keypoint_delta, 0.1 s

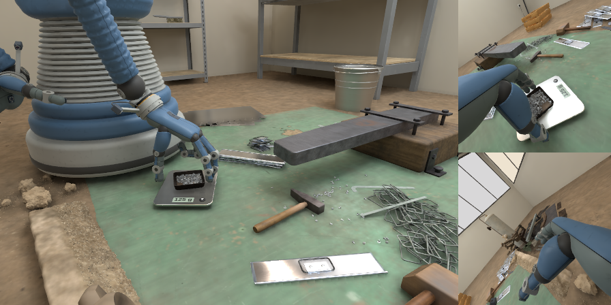R -535 164 727, 87 25 -42, -44 4 -90, 154, tips 26 -17 196, 37 167 199, 7 168 200, -22 168 194. L -151 406 808, 3 99 -11, -100 4 6, 137, tips 27 6 198, 42 -156 199, 12 -156 200, -18 -64 106. Camera 450, -1 38 92, 100 2 0

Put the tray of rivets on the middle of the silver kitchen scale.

R500500500500500500500500500 L501491500505499499496499500t500500500i500500500m500500500r500500500
